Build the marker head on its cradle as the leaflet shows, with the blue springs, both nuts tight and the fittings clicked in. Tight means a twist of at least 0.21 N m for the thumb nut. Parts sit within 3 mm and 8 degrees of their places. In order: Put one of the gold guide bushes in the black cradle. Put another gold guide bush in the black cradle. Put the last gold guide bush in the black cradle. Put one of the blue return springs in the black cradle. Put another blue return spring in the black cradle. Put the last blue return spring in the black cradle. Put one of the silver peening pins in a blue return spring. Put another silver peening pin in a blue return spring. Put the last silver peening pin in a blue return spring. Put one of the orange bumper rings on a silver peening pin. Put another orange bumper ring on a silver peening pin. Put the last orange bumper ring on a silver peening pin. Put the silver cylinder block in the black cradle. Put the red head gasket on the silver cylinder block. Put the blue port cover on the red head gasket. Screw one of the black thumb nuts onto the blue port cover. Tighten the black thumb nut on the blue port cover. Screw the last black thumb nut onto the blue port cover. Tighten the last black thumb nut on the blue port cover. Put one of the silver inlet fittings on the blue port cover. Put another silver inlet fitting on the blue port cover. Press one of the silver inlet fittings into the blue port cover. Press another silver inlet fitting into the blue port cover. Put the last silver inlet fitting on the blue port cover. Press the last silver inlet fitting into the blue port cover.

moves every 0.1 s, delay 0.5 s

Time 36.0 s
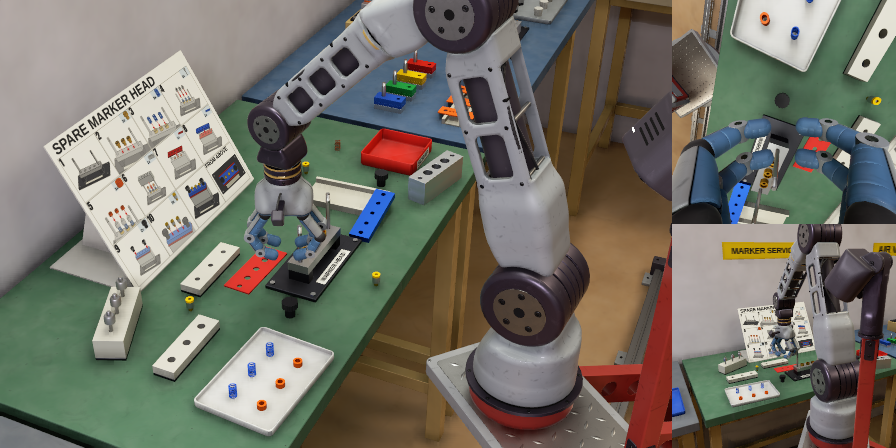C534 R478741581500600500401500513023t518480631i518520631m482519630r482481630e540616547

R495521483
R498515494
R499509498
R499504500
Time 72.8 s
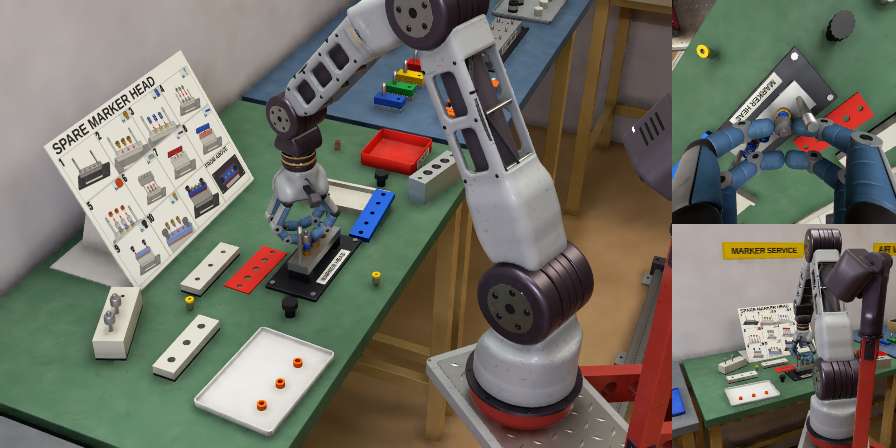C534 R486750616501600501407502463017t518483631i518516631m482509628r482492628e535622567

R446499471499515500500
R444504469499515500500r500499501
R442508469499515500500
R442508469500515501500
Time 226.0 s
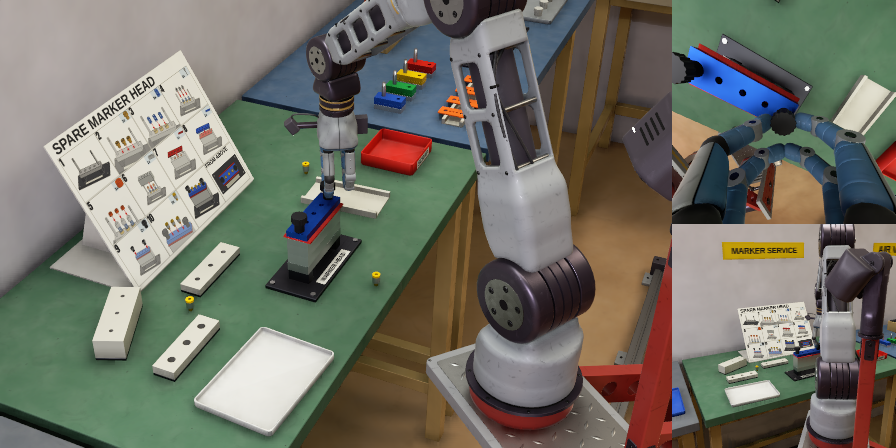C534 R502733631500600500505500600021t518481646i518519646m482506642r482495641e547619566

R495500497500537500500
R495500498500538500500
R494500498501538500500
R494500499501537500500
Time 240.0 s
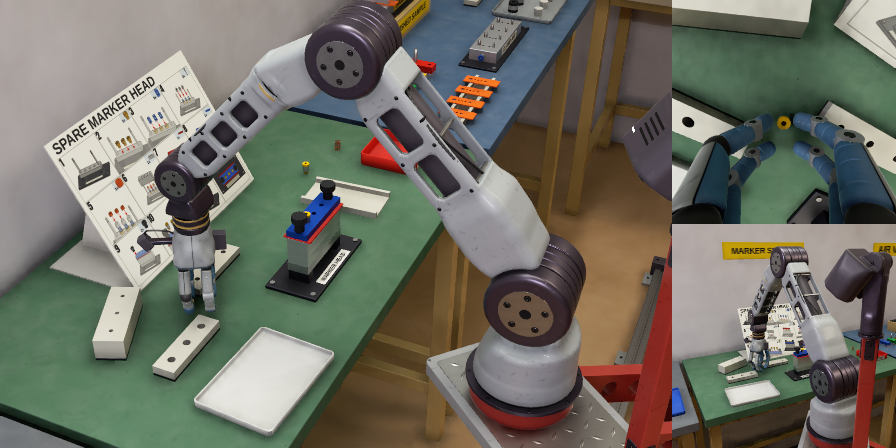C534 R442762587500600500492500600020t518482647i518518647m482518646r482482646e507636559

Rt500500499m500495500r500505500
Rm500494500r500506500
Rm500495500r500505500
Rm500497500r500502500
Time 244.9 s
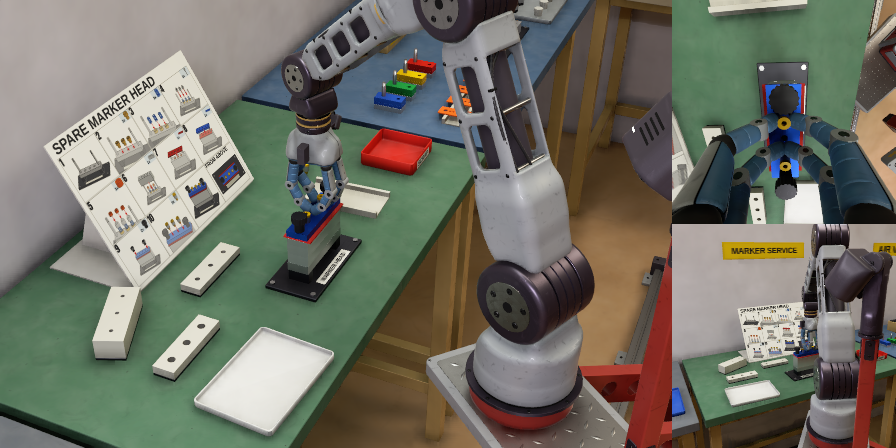C534 R492736621500600500590500457008t519488646i518513646m482506646r482495645e543619563

Ri500501500m500501500r500499500
hold
Rt500500499i500501499m500501499r500499499
Rt500499499i500501499m500501499r500499499
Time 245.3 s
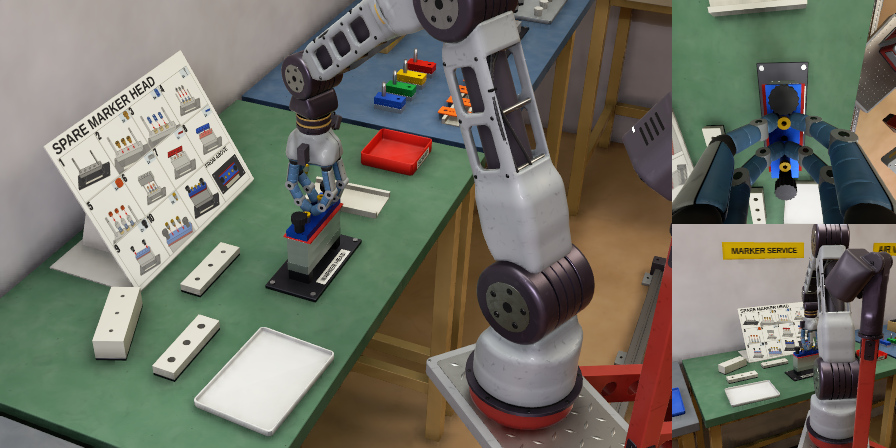C534 R492736621500600500590500457008t519488646i518513646m482506646r482495645e543619563

Rt500495500i500505500m500505500r500495500
Rm500509500r500492500
Ri500503500m500508501r500492501
Rt500500501i500499500
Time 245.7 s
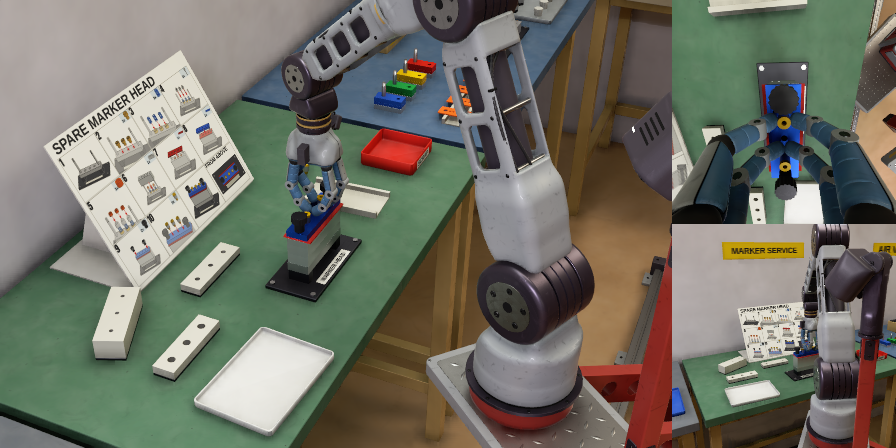C534 R492736621500600500590500457012t519487646i518515647m482507646r482493646e543619563

R500497500t500501500r500497501
R500492500
R500488500m500501500
R500489500r500499500
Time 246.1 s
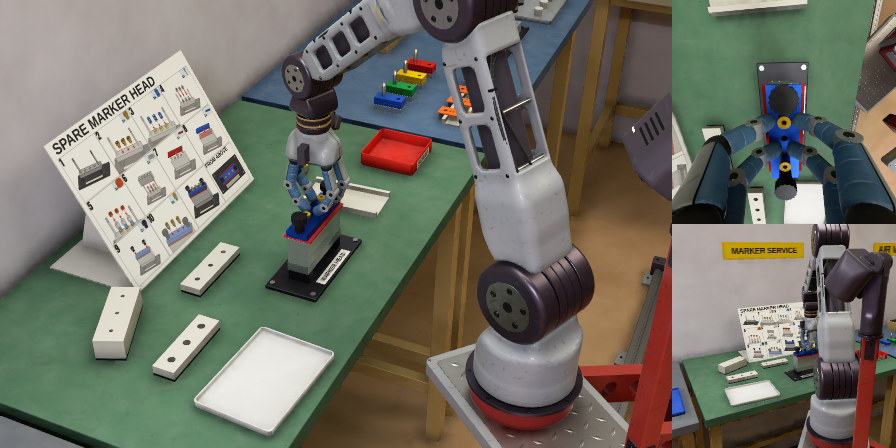C534 R492736621500600500590500457021t519482646i518519647m482513646r482487646e543619563

R500491500500500501500
R500495500
R500497500
hold
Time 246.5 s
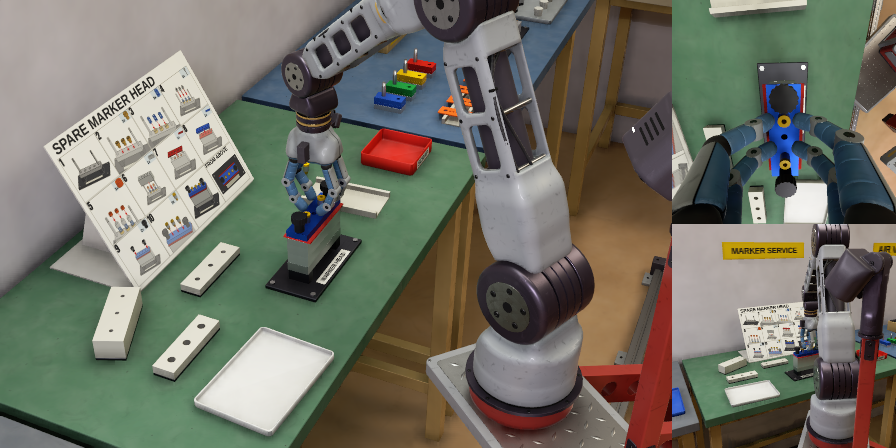C534 R492734621500600500590500457019t519483646i518517646m482516646r482483647e544618562

hold
hold
Rt500501500i500498500m500498500r500502500
Rt500504500i500496500m500496500r500505500
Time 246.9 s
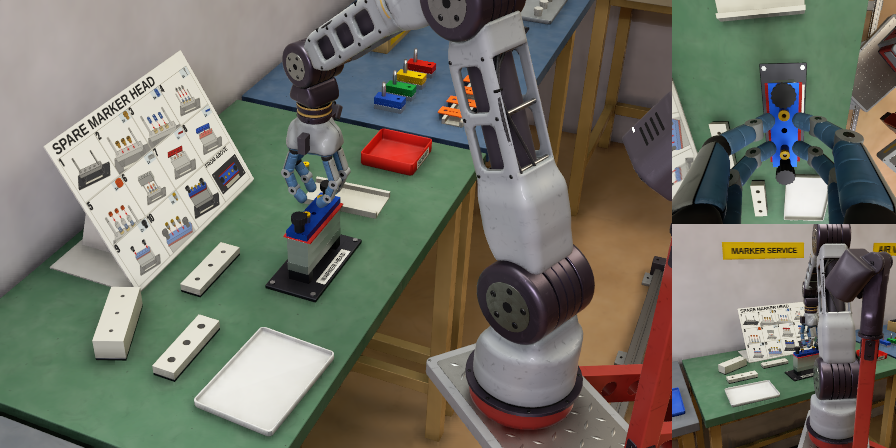C534 R492730621499600500590501457018t519483646i518517646m482517646r482483647e546617561

Ri500495500m500496500
Rt500504500i500495500m500495500r500505500
Rt500504500i500495500m500495500r500505500
Rt500504500i500495500m500495500r500505500
Rt500504500i500495500m500495500r500505500
Rt500504500i500495500m500495500r500505500
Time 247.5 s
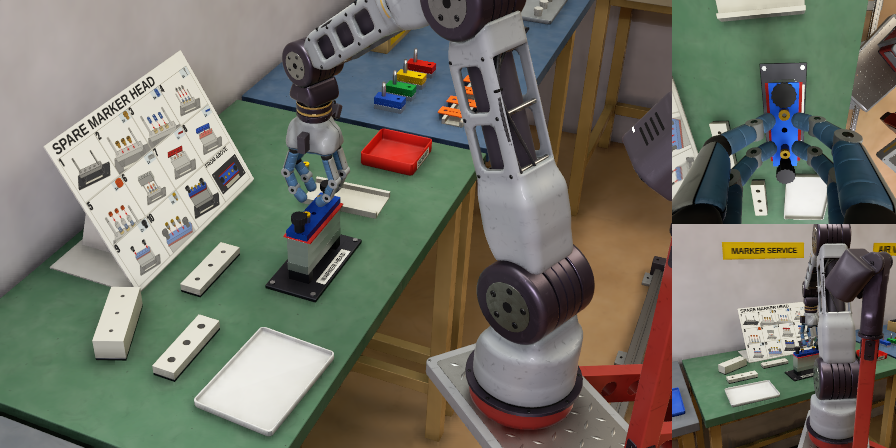C534 R492730621500600500590500457013t519485646i518515646m482515646r482485647e546617561

R500501500t500504500i500496500m500495500r500504500
R500504500t500501500i500498499m500498499r500502499
R501508500t500505498i500492496m500492496r500508496
R501509500t500504498i500493497m500494497r500507497
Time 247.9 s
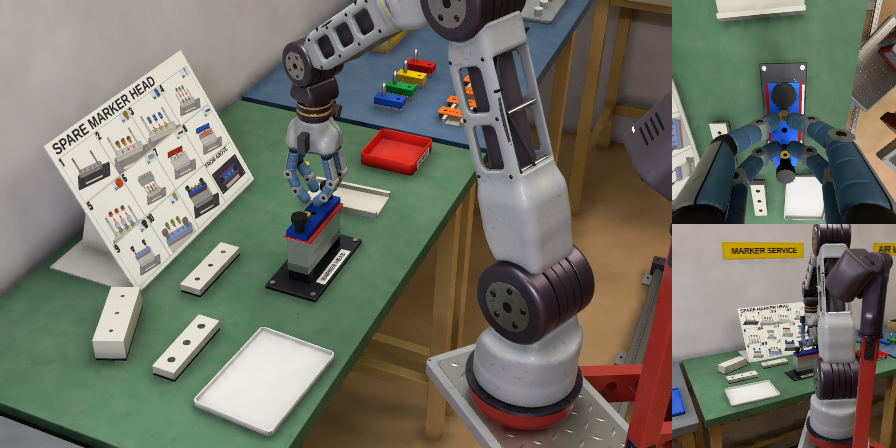C534 R492730621500600500590500457003t519490646i518509647m482509646r482491647e546617561

R500509500i500494498m500494498
R500510500
R500511499t500508497i500489496m500488495r500513495
R500511499t500512495i500484493m500482491r500518491
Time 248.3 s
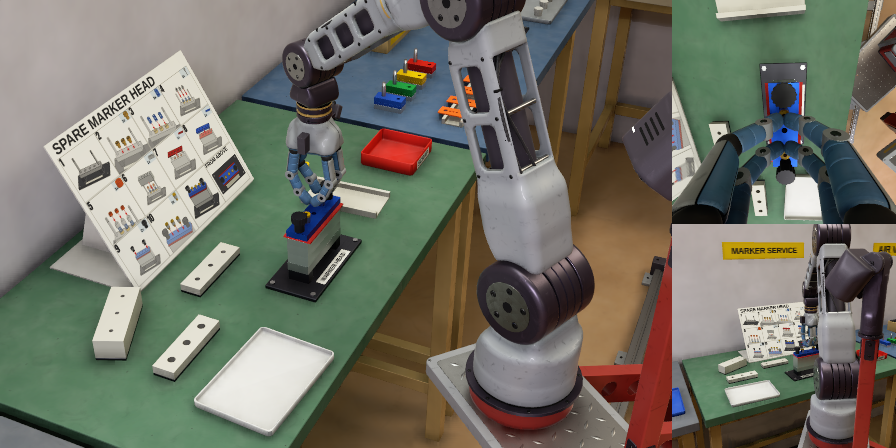C534 R492731621500600500590500457000t519493647i518506647m482507647r482493647e545618562

R499508500499500500500
R499499500
R499492501
R500491501
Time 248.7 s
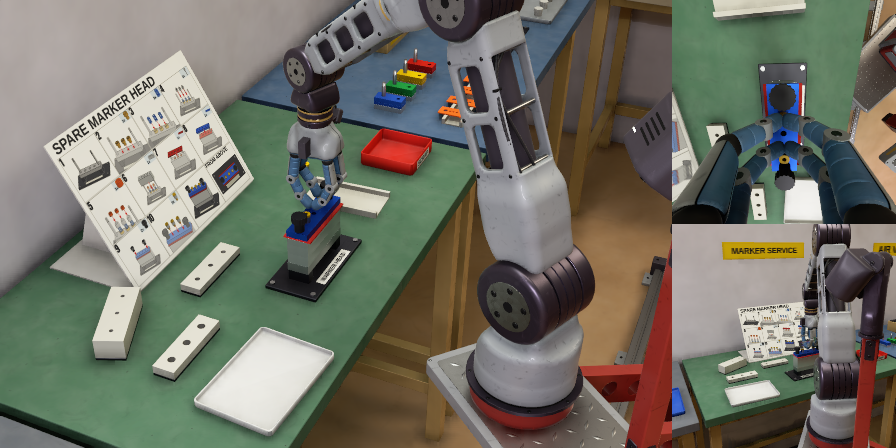C534 R492733621500600501590501457000t519493646i518505645m482506647r482494647e545618562

hold
hold
hold
R497500494
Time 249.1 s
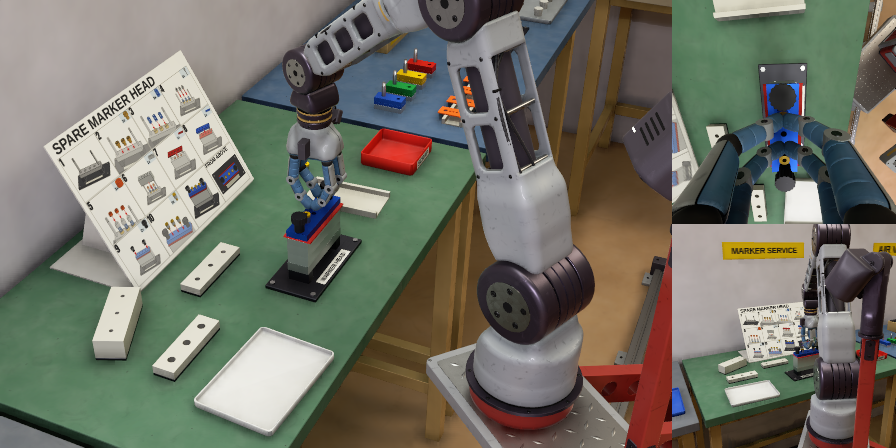C534 R492732621500600501590500457000t519494646i518505646m482506646r482495647e545618561

R494501489
R493502487t500508496i500488495m500487494r500513494
R494502489t500502499i500496499m500496498r500505498
R497504492r500504498
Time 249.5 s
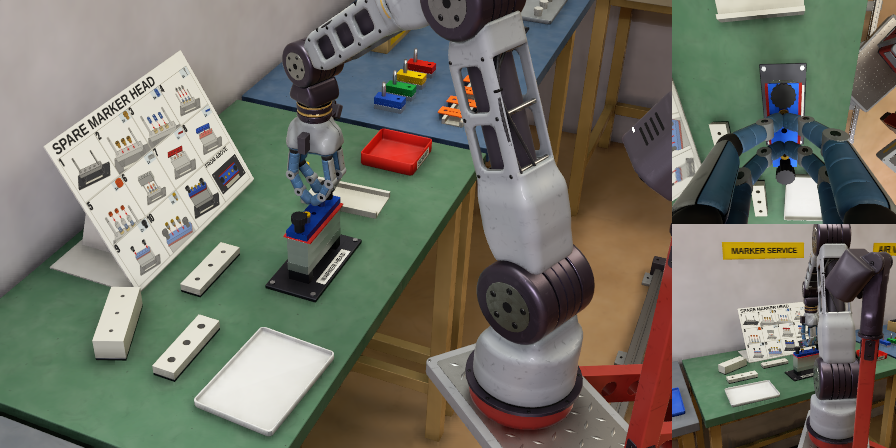C534 R492730621500600500590500457000t519494646i518505646m482506646r482495647e546617561

R499505497t500502499i500496499m500496498
R500507499t500502498i500496498
R501508500
R501510500r500504498
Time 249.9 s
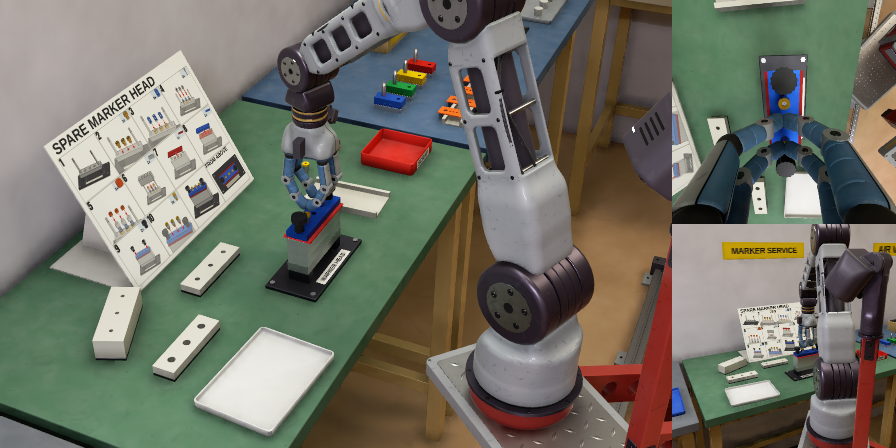C534 R490731617500600500590500457000t519493646i518505646m482506647r482495647e545617559

R501512499
R501512499m500496499
R501509499i500497499r500504499
R500501500
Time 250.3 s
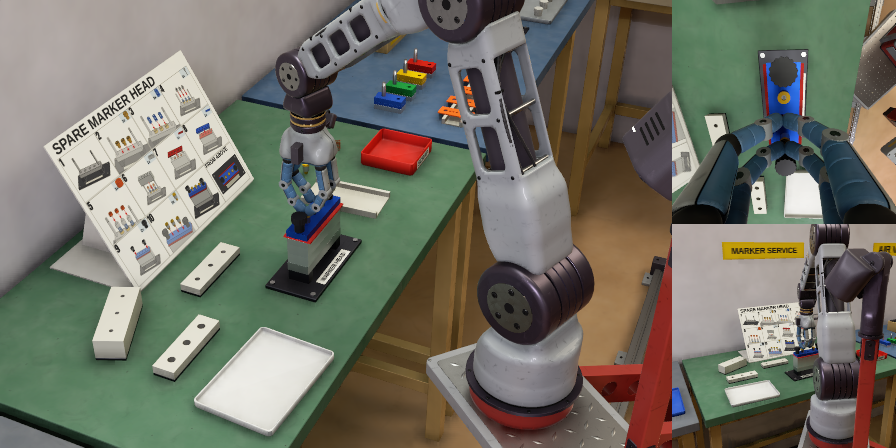C534 R489732616499600500590501457000t519492646i518505646m482507646r482494646e545617559

R500492500
R500491500501500499500r500504499
hold
hold
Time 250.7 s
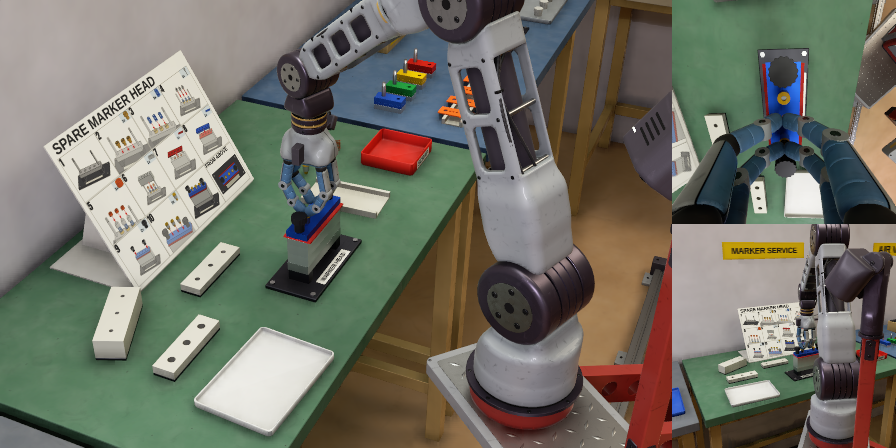C534 R489733616499600500590501457000t519492646i518505646m482506645r482494645e545617560

hold
R500486500t500501499i500499499m500498499r500502499
R500473502500499500500t500496500i500506500m500505500r500495500
R500469514500490500500t500490501i500513501m500512501r500488501
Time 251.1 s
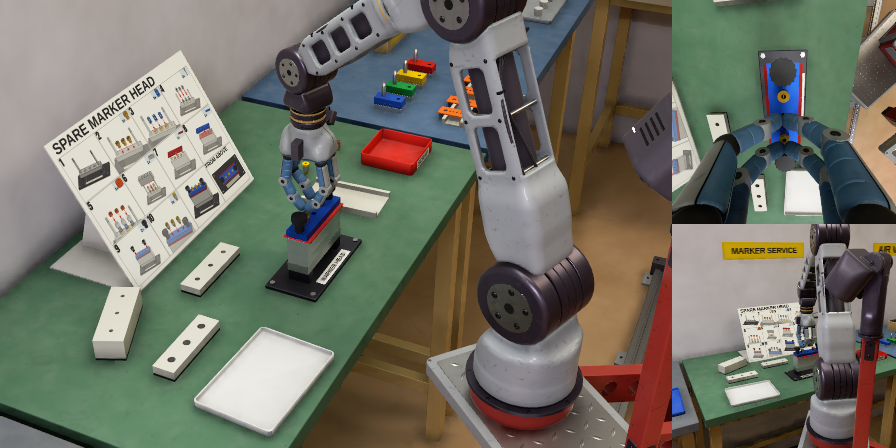C534 R489730616500600500590500457000t519492646i518505646m482507646r482494646e545617559

R499478529500479500500t500489501i500514501m500513501r500486501
R499497545499467500500r500490501
R499515554499459500500t500497500m500504500r500496500
R500525559500455500500i500501500
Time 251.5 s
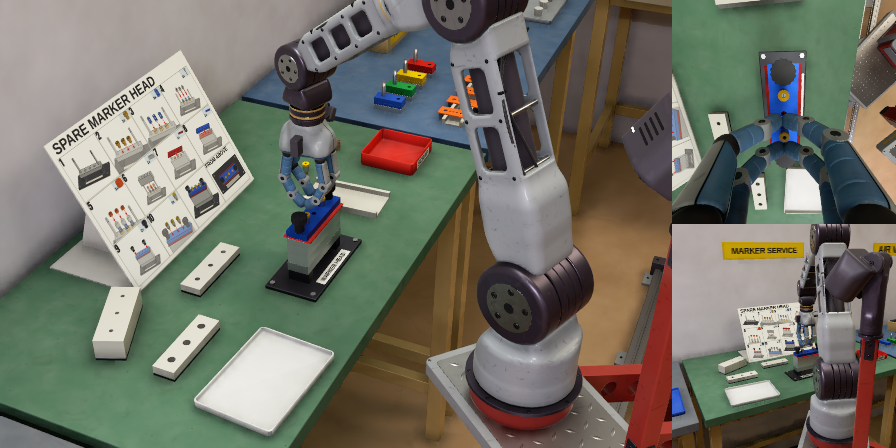C534 R490725616500600500591500458000t519491646i518506646m482507646r482493646e547616557

R500526560501454500500t500501500
R500526561500454500500
R500527561500454500500m500499500r500501500
R500526561500454501500
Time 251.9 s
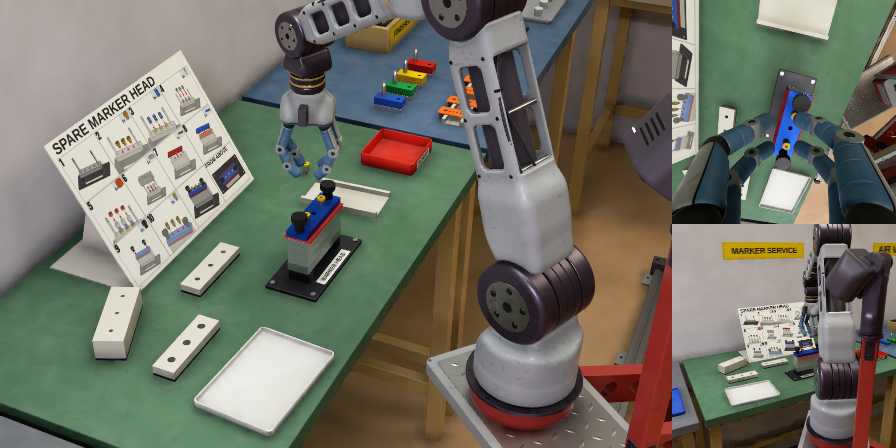C534 R489722633500600499600500499023t519480647i518519647m482520647r482480647e543620566

R499526560500454501500i500499500
R499526560501454501500
R500526560501454501500
R500526557501455501500
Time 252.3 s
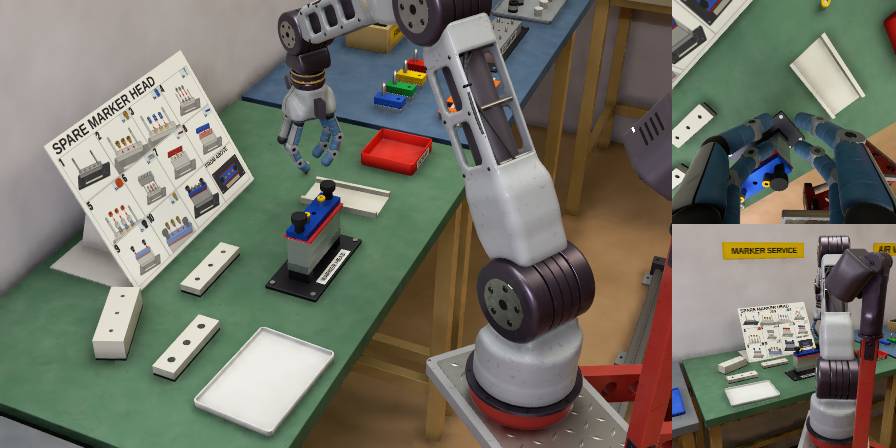C534 R490733658501600499580500560022t519481647i518519647m482520647r482480647e536631586

R500525551500459500500
R499522536500472500500
R500518521501485500500
R500511509501493501500
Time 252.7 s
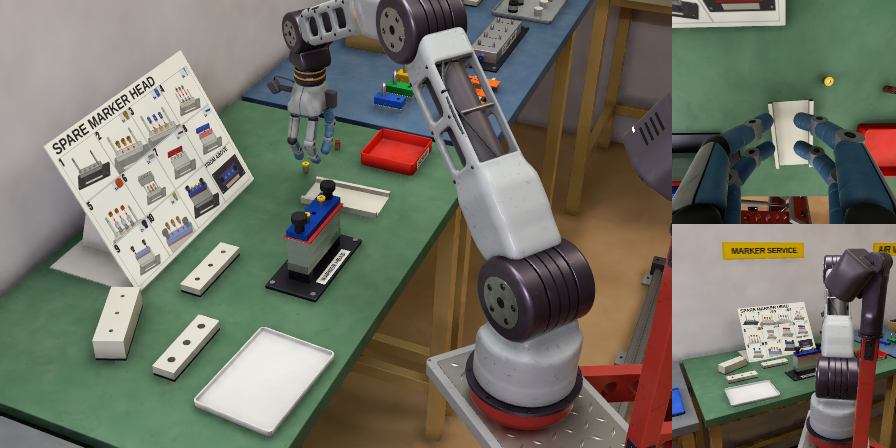C534 R490744682500600500527500596021t519481647i518519647m482519647r482481647e532649604

R500507504
hold
hold
hold
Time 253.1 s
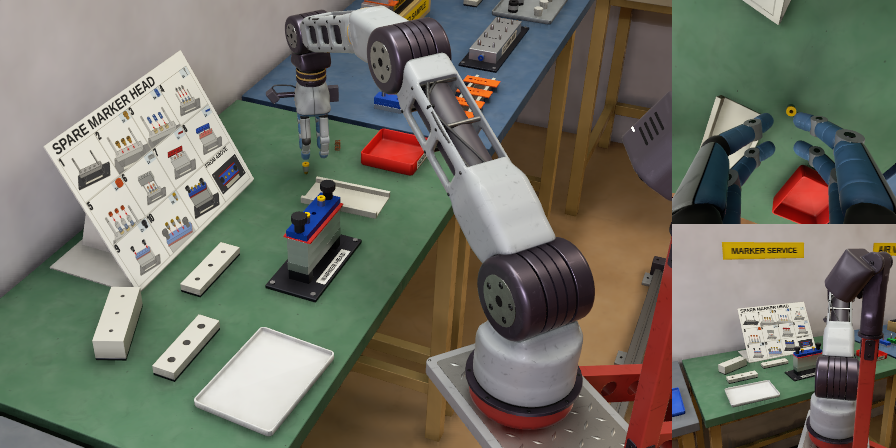C534 R490753698501600500485500599021t519481647i518518647m482519647r482481647e530666616

hold
R500508501
R501515502500499500500
R501519501
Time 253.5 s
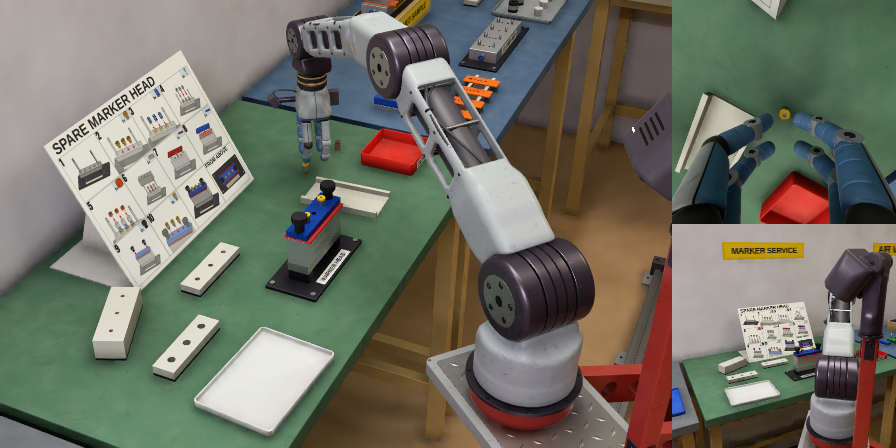C534 R490755699500600500482500598021t519481647i518518647m482519647r482481647e530667617

R501515500
R500510500
hold
hold
hold
